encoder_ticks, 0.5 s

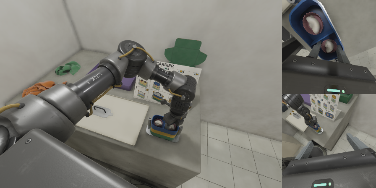R joints 110 81 -79 136 -63 17 -73, 433 -313 426, 45 55 -71, 77 -63 0, 110. L joints 90 0 -114 87 -66 1 49, 492 22 104, 0 0 -100, 79 -61 0, 51. Torso joints 832. Base. Camera 123 34 709, 62 29 -73, 43 -90 0
3302,2968,1149,3590,1333,2238,1222,110,3069,2050,753,3040,1295,2059,2611,51,832,0,0,2048

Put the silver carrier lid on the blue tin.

3299,2969,1146,3591,1336,2235,1220,110,3134,2064,782,3093,1267,2103,2639,51,835,0,0,2048
